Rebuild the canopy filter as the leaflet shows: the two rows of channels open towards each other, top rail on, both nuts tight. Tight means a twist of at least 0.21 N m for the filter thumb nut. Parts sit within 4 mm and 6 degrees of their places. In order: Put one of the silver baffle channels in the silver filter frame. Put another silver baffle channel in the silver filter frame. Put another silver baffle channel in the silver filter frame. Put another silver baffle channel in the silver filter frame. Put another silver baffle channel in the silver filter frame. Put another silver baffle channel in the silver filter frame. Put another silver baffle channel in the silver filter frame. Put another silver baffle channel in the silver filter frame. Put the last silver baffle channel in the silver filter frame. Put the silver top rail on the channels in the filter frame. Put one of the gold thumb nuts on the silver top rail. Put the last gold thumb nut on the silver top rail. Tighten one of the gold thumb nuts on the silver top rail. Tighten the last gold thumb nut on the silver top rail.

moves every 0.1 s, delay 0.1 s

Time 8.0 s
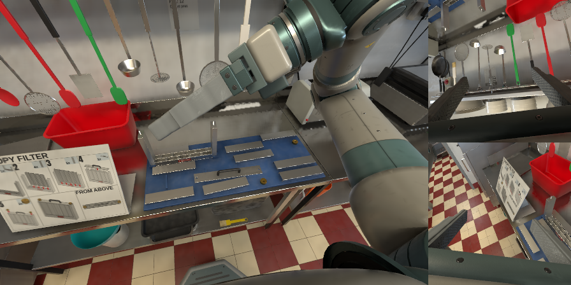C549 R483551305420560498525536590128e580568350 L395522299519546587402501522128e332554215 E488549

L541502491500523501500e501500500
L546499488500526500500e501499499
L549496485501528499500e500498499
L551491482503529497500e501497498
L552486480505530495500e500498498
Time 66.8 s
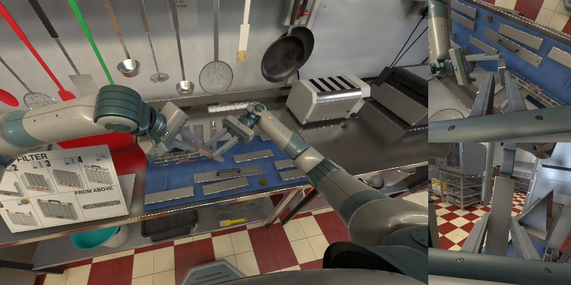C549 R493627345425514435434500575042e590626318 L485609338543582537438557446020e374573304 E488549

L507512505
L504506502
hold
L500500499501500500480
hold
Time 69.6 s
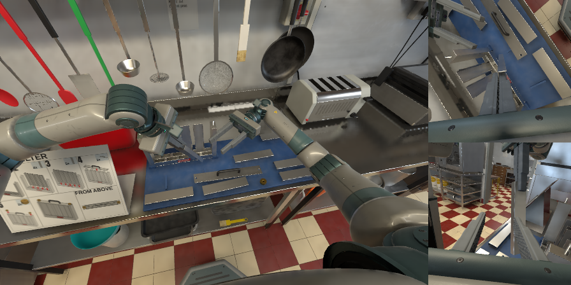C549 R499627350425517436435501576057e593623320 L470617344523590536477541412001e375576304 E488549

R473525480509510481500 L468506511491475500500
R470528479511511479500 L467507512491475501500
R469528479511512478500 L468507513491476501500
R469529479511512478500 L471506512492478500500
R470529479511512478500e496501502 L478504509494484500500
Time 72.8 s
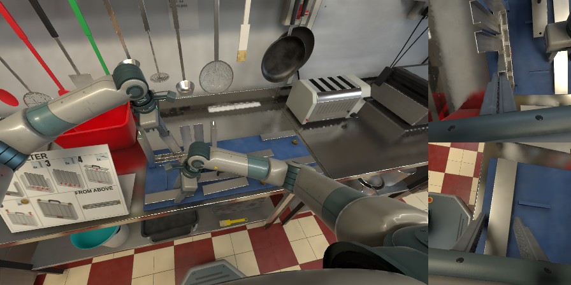C549 R459675326459591492481500598057e568631320 L451625366508596525520523405001e376577305 E488549

R500500499500500500460 L496501493500500500500
R501499499500500500460 L497499495498500500500
R501499499500500500490 L499500503494500502500
R501499499500500500490 L502500511489500503500
R501499499500500500490 L505501518486500505500
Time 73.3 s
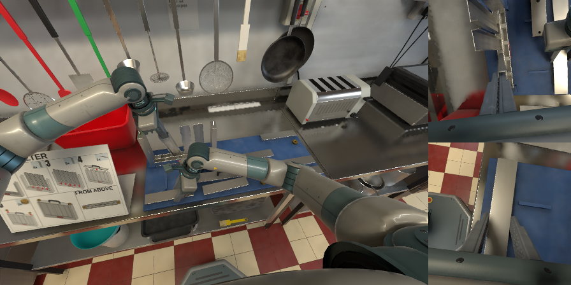C549 R458676326459591492481500598042e568631320 L450626366508596525520523405001e375578304 E488549

L506502521485500505500
L507504520485500505500
L507503519487500505500
L506503514489500504500
L505502510492500503500
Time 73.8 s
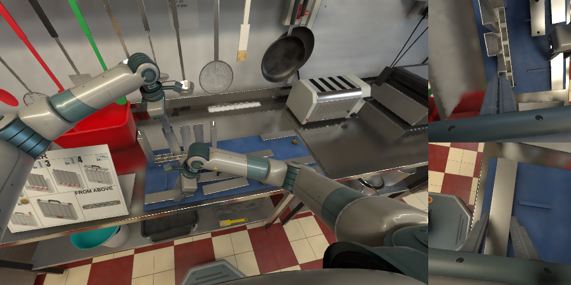C549 R458676326459591492481500598042e568631320 L452627374504600507519506402001e387574313 E488549

L503501505
hold
hold
hold
hold
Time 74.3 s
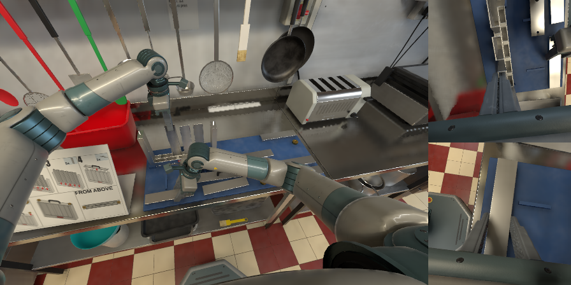C549 R458676326459591492481500598042e568631320 L453628377501600500519500402001e393573316 E488549

hold
hold
L501498499
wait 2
R500493499 L501500499
R501485499 L501503499
R504472499500499501500 L501508499e502501501
R511463499499498503500 L500512498500500500514
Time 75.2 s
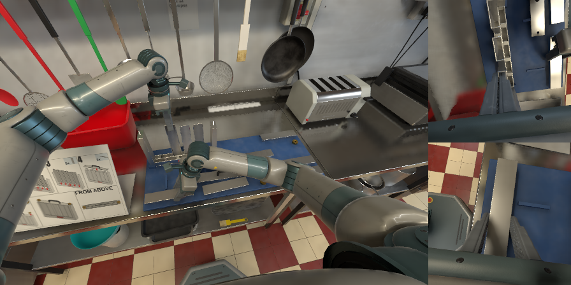C549 R458674326459591492481500598042e568631321 L453629377501600500519500402001e394573317 E488549

R525462500497496507500 L500510498500500500508
R541466500495494511500
R555473500493492514500 L501497499
R565478500491491517500e584489476 L502489499
R570481501491490518500e586487469 L503477497501501500500
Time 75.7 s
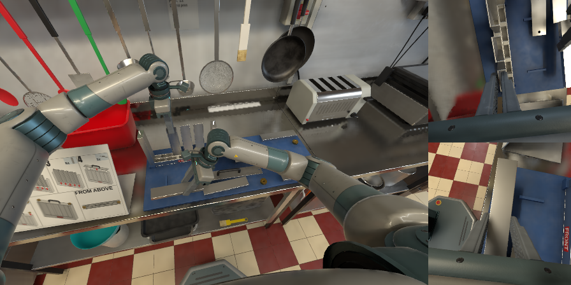C549 R471661326450585484474503596042e582626322 L453631377501600500519500402008e393574316 E488549

R572482501490490519500 L503468494502503500512
R572482501491490519500 L506466488505507499500
R572482501491490519500 L510470481507512498500
R570483503491490518500 L514476475510517496500
R565485506491490518500 L517480471512520496500
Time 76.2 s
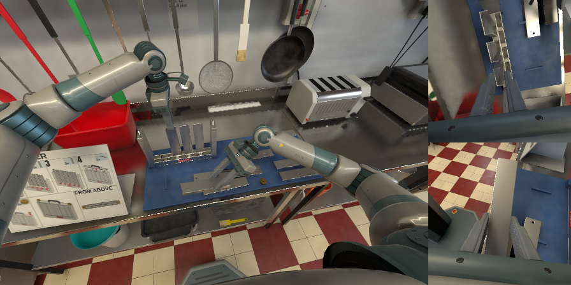C549 R499654327434567466460506591042e614620308 L455621373502600505511505401020e390569316 E488549

R548484513491490518500 L520484468513522495500
R527482519491490519500 L520485467513522495500
R499476527491489519500 L521485467512522495500
R476470533491489520500 L520485467512522495500
R459465536490489520500 L520485467513523495500
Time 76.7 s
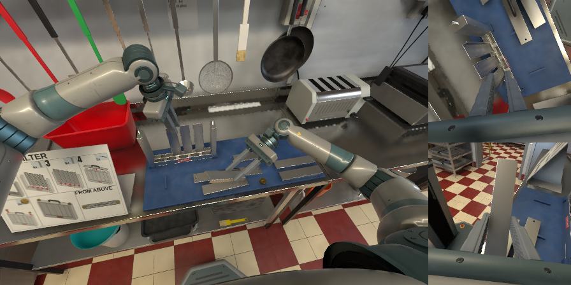C549 R513647335426544450446505584042e622617303 L463614362512597521483523404020e382570311 E488549

R452464536491489519500 L521486466513523495500
R456468529492491516500 L521485465513523495500
R465475522494493512500 L522484464513523495500
R478484512 L523484464513523496500
R489491505499498504500 L523484464513522496500
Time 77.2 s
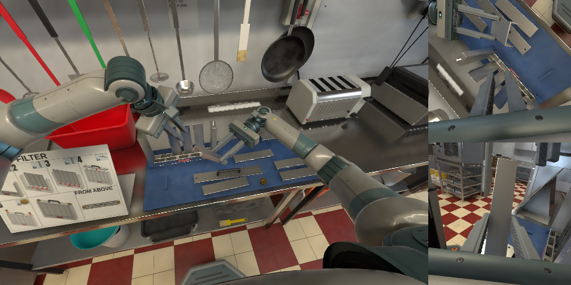C549 R499636347426520436435501576042e598622318 L472609349526591532457541419020e377571307 E488549

R496496501 L523484465513522496500
L521485467512521495500
L517488473509517496500
L512491480507513497500
L507494488
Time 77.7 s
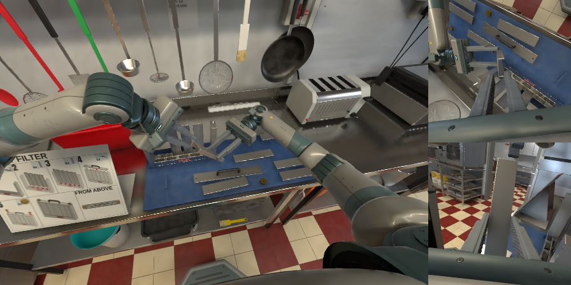C549 R497634348426518436434500576042e594622320 L480603337540583538441555441020e373573304 E488549

hold
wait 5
L499500498
hold
L499500498
hold
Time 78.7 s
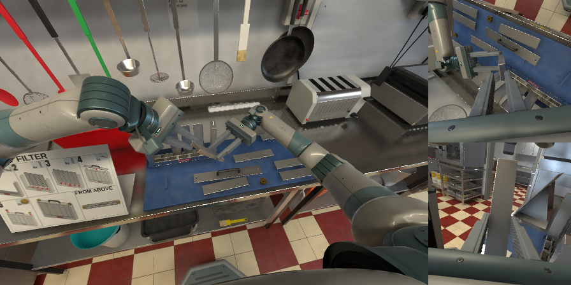C549 R497635348426519436434500575042e594622320 L481602335543582538438557446020e373573304 E488549

hold
L501501500
L502504501
L504508503501500500500
L507513505
L509517507
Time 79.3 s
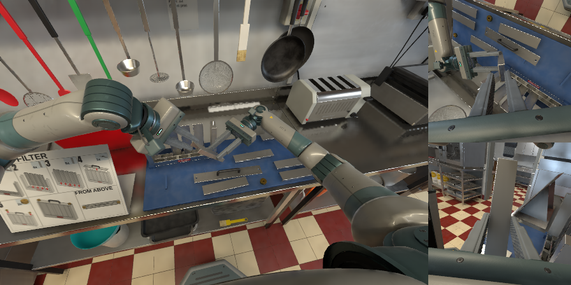C549 R497635348426519436434500575042e594622320 L482604336543582538438557446020e373574304 E488549

L511519508501500500500
L510520508
L510518507
L507512505
hold
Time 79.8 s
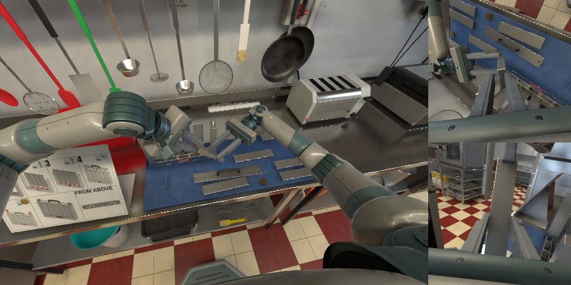C549 R497635348426519436434500575042e594622320 L486612339543582538438558446020e376580305 E488549

hold
L500500499500500500480
hold
hold
hold
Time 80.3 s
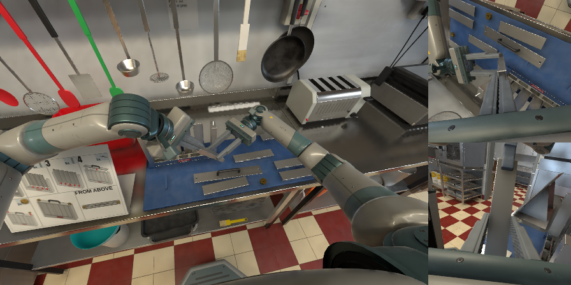C549 R497635348426519436434500575042e594622320 L487613340543582538438558446001e377581305 E488549

R499499499500500500523
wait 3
R500499498
hold
R501499499
R504498503
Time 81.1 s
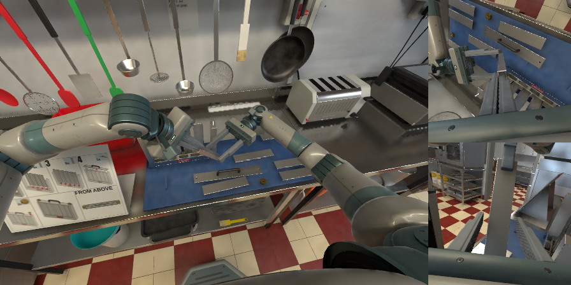C549 R497635348426519436434500575065e594622320 L487613340543582538438557446001e377581305 E488549

R510496508 L499499498
R520496516501501499500 L496499498500497500500
R529497522502502496492 L491500499498494500500
R536504523504504491500 L483501499496489500500
R538512522507507486500 L475502500493484500500
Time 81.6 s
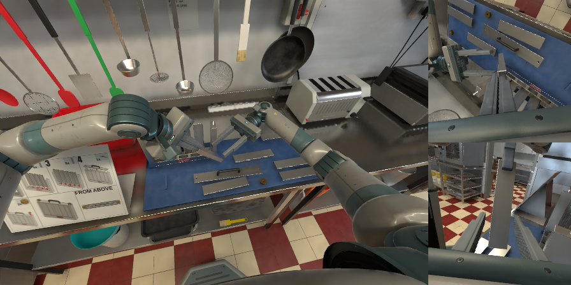C549 R503634354425521437435500576057e595619322 L485613340541582539440557444001e377581305 E488549

R539518519509509482500 L469503500492480500500
R538522517510511480500 L465504501491477500500
R539522517511511479500 L463504502491476500500
R539523518511512478500 L461505504490475500500
R540523518511511478500 L461505505490475500500
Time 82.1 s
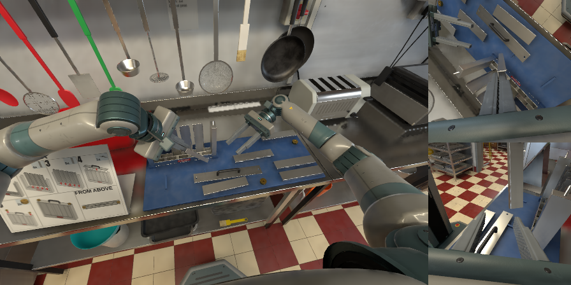C549 R518641362426546450446505584057e607612320 L473615341530587539459549423001e373580302 E488549

R540523518511512478500 L459506506490475500500
R540522518511511479500 L459506507490476500500
R541521519511511479500 L458506508491476500500
R541521518511511478500 L457506509491476500500
R542521518511511478500 L457506510491475500500
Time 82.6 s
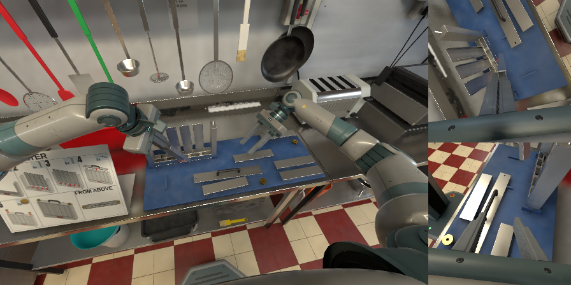C549 R534651369437572469462506592057e619605317 L457618344518592535488537408001e368579298 E488549

R541521518511511479500 L457507510490476500500
R539519517511511480500 L459507509491478500500
R532515514509509484500 L466505508493482500500
R523510509506506488500 L475503505495487500500
R513505505504504493500 L485501503497492500500
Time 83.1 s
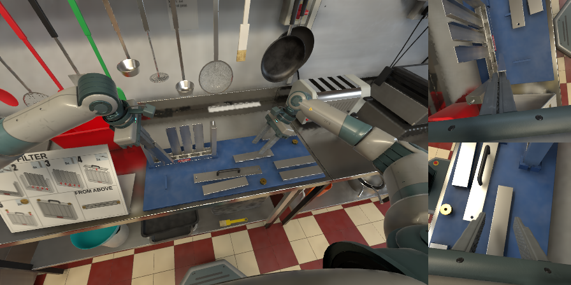C549 R549659376456589488476501597057e626599313 L442620348509596527516526405001e363579293 E488549

hold
hold
hold
hold
R499503498 L499499502
R496507498 L498500507
